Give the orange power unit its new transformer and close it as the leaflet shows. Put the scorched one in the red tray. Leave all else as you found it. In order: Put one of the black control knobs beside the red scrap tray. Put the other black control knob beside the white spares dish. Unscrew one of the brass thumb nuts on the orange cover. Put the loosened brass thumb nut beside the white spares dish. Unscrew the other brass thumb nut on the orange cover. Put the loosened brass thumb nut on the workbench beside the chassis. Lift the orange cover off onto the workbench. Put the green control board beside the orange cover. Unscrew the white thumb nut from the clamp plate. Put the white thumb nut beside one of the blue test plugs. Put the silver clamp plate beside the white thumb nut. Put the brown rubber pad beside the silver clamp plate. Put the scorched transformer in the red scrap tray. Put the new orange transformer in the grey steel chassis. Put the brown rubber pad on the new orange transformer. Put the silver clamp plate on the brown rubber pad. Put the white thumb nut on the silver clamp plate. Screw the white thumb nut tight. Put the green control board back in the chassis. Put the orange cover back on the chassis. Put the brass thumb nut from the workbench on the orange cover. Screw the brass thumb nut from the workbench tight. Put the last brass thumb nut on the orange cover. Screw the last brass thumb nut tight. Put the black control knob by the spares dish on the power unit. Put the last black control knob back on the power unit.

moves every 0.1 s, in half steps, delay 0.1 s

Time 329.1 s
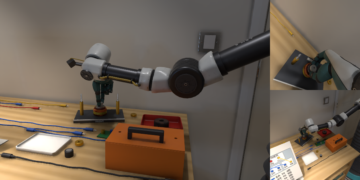C514 R463565457500600500491500600025t515526624i524566626m507567626r490542556l478542551e537526398

R502494500500396500500t500499500r500499504l501498502
R502494500500382500500l500499503
R502494498500376502500r500497504l500498505
R504494497500382502500r500499505
R502494498498390502500t500501500
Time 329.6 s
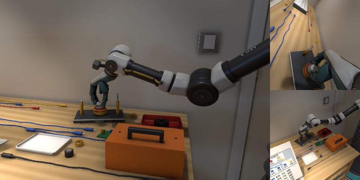C514 R463565457501600500416501554028t515525624i524568626m507568626r490540561l478540555e555536412

R502492498498400502500r500501503l501500502
R502492498498408502500r500500502
R502494500498416502500r500500502l500500502
R502494500498424500500l500500502
R502494498498450500500
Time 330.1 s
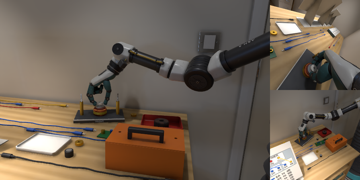C514 R463565457500600500402500478027t515526624i524568626m507568626r490540565l478539558e555526422

hold
hold
R506494497500500502500
hold
hold
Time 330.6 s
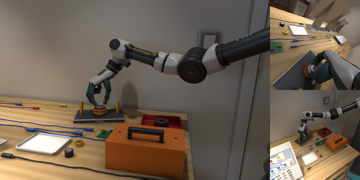C514 R463565457500600500407500463027t515526624i524568626m507568626r490540566l478539559e549520421

hold
R502496498500502500500t500505500i500494500m500494500
R504494497500504500500
R504494497500506500500t500505500i500493500m500494500
R504496497502510500500t500503499i499498499m500498499
R504496497502536500500t501509497i499496498m499495497r500500499l500500499
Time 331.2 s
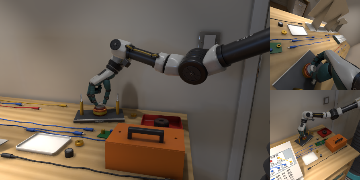C514 R463565457500600500406500466021t515528625i524563626m507564626r490540566l478539559e550521422

R504496497500564500500t502515495i499493497m499493496r500500497l501500497
R504496497500584500500t502512497i499494499m499494498
R504494497500592500500i499494498m500494498r500500497l501501497
R501494496500598500500t501512497i498493498m500493497r500500497
R502496498500608500500t501514496i498492497m500492496r500500497l500500498
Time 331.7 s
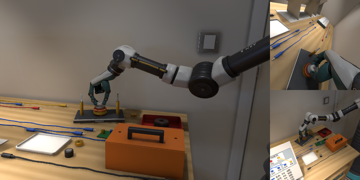C514 R463565457500600500403500524019t515530624i524563625m506564626r490540562l479540556e558532420

R502496498500616500500t502515496r500500497l500500498
R502496498500620500500m500492497l500500498
R502496498502618500500r500501497l500501498
R502494498502604498500
R502494498502588498500
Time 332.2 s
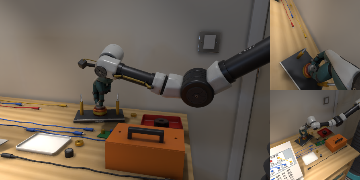C514 R463565457499600500464500593019t515529624i524563625m507563625r490541558l479541553e548535405

R502496498500576498500r499501499l500501498
R502496498500552500500
R504494497
Ri499493498r500501499
hold
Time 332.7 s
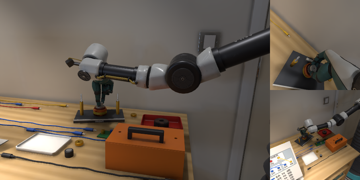C514 R463565457500600500507500600019t514529624i524562625m507563625r490542557l478542551e535523397

hold
Rt501510498i499496499m499496499
R502496498502492500500t500502500i500499500m500499500
R502496498500468500500t500498500i500502500m500502500
R504496497500442500500t500496500i500504500m501504500
R504496497500420500500
R504496497500400500500
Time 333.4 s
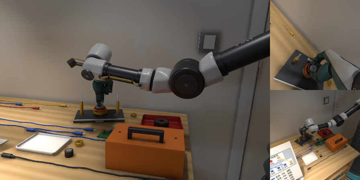C514 R463565457500600500488500599024t514527625i524565625m507566626r490542556l478542551e539529399

R504496497500386500500i500501500m500501500r500499504l500498504
R504494497500378502500t501500500i500501500l500499503
R504494497500380502500m499501500r500500505l501498505
R504494499498388502500i500501500r500499505
R504494499498398500500r500500503l500500502
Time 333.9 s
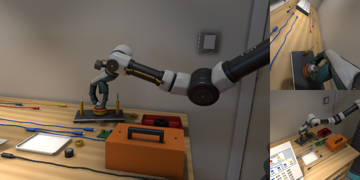C514 R463565457501600501414500550028t515525625i524568625m507568626r490542560l478540554e557536415

R502494500498406502500r500500502l500500502
R502494498498416502500r500500502
R504494499498422500500r500499503l500500502
R504494497498442500500r500499501
R503494495500468502500r500499501l500500501
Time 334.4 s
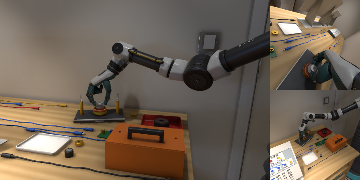C514 R463565457500600500403501476028t515525625i524568625m506569626r490541565l478540558e553524422

hold
hold
Rl501500501
R504496497500502500500t500506500i500495500m500494500
R502496498500504500500
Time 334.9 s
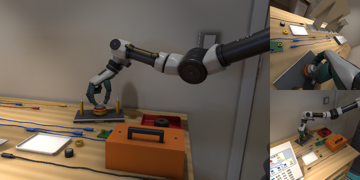C514 R463565457500600500407500463028t515525625i524568625m506569626r490540566l478539559e550520422

R504496497500506500500t500505500i500495500m500494500
R504496497500506500500t500501499i500499500m500498499
R504496497500514500500t501508498i499497499m500496498r500501499l500500499
R504496497500542498500t501513496i499495498m500493497r500500497l500500497
R504496497500568500500t502517495i499493498m500492497
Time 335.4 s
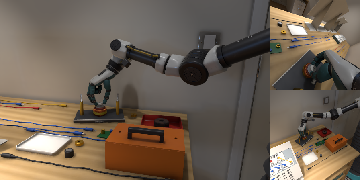C514 R463565457500600500405500468020t515529624i524564625m506564626r490540566l479540559e551522422

R504496497500586500500r500500497l501500497
R502496498500594502500m499491497r500500497
R502496498500602500500i498492498r500500497l501501498
R502496498500610500500r500500497l500500498
R502496498500618500500
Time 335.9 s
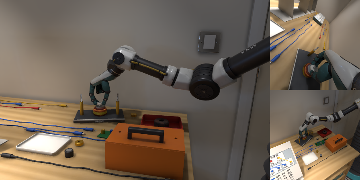C514 R463565457500600500406500535018t515530624i524563625m506564626r490540561l479540555e558534418

R502496498502622500500r500501497l500500498
R502496500502616498500
R502496500502600498500
R502496500502584498500r499501499l500501498
R504496499500572500500
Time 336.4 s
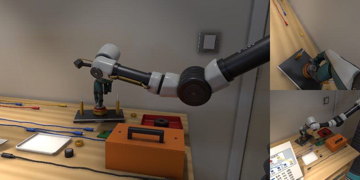C514 R463565457500600499474500597018t515530624i524563625m506563626r490541558l479540553e543532401

R504496497500546500500
Rt501516496i499494498m500493497r500501499l500501500
hold
hold
R504496497500498500500t500511497i499495499m500495498
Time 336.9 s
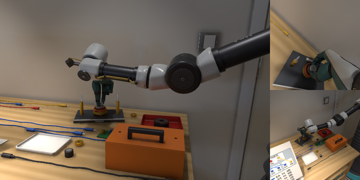C514 R463565457500600500507500600018t515530624i524563625m506563626r490542556l478542551e535523397

R504496497500492500500t500503499i500498499m500498499
R504496497500466500500t500498500i500501500m500501500
R504496497500438500500t500497500i500503500m500503500
R504496497500412500500t500496500i500504500m500504500
R504496499500394502500
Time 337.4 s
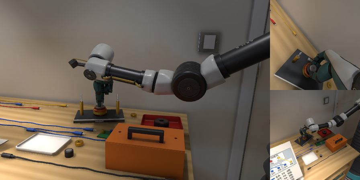C514 R463565457500600500480500598024t516527625i524566625m506565626r490542556l478542551e540529399

R504496499500384502500t500499500m500503500r500498502l500499501
R504494497500378502500m500501500r500498506l501497503
R501494496500382502500l500499503
R502492498500390502500t499500500l501499505
R502494498498400502500r500500502
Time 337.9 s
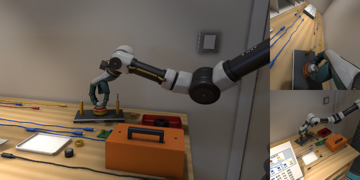C514 R464565457501600501408500539028t516525625i524568625m506568626r490540562l478540554e557536415

R502492498498408502500r500500502l501499504
R502494500498414500500r500500502l500500502
R502494500498422500500r500500502l500500502
R502494498498448502500r500500502
hold
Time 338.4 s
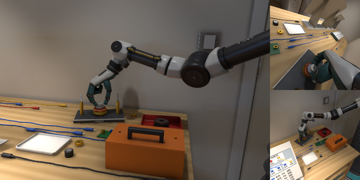C514 R463565457500600500405500468028t515525625i524568625m506568626r490540565l479539559e552523422

hold
R506494497
hold
hold
R502496498500502500500t500506500i500495500m501494500
R501496496500504500500
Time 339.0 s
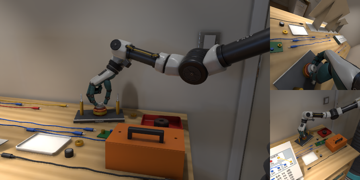C514 R464565457500600500407500464028t515525625i524568625m506568626r490540566l479539560e550521422

R503496495500506500500t500506500i500495500m500494500
R504496497500510500500t500500499i500495500m500499499
R504496499500536500500t501504499i499499500m500497499
R504496497500564500500t502510497i499497498m500494497r500501499l500500499
R504496497500584500500t502514497i499495498m499493497r500500497l501500497
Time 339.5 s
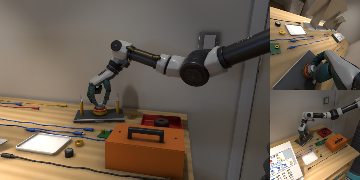C514 R463565457500600500403500474021t514528624i524563626m507564626r490540566l479539560e553524422

R504496497500592500500t502514496i499493498m499492497
R501496496500598500500t502514496m500491497r500500497l501501497
R502496498500606500500t502515495i498491497m500490496r500500497
R502496498500616500500r500500497l500500498
R502496498502620500500t501515496r500500497l500500498
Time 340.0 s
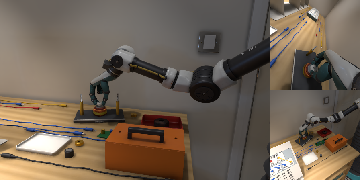C514 R463565457500600499413500549018t515531624i524564625m507564626r490540562l479540556e557536416

R502496498502618498500l500500498
R502496498502602498500r500501497l500501498
R502496498500588498500
R504496497500576500500
R504496497500552500500t501512497i499495499m500494498r500501499l500501498
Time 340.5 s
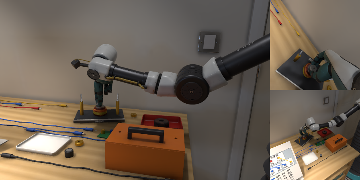C514 R463565457500600499484500599018t514530624i524563625m506563625r490541558l479541553e541530400

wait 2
R504496497r499501499
hold
Rt501507499i499497499m500496499r500501500
R504496497500498500500t500501500i500499500m500499500r501499501
R504496497500482500500t500498500i500502500m500502500
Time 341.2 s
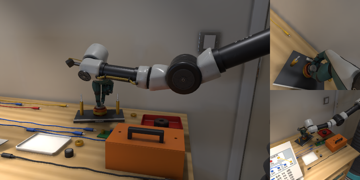C514 R463565457500600500507500600019t514529625i524563625m507564626r490542556l478542551e535523397

R504496497500456500500t500496500i500504500m500504500
R504496497502432500500i500504500m500504500
R504496499502408500500t500497500
R504496497500390500500t500499500r500499502l500499503
R504494499500382502500t501500500r499501504
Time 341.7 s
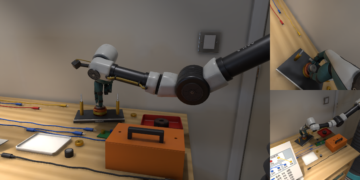C514 R463565457500600500466500594028t514525625i524568626m507568626r491541557l478542551e545534402

R502492498498378502500r499499505l500498506
R502492498498384502500l500499504
R502492498498392502500m500500499r500500502l500500503
R502494498498402502500r500500502l501500502
R502494498498412502500r500500502
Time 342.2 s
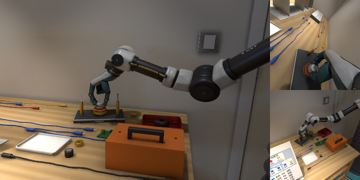C514 R464565457501600500403501525028t515525625i524568626m507569626r490540563l478540557e558533419

R502494500498418500500r500500502
R504494499500430502500r500500502l500500501
R503492495500456502500
R503494495500482502500
hold
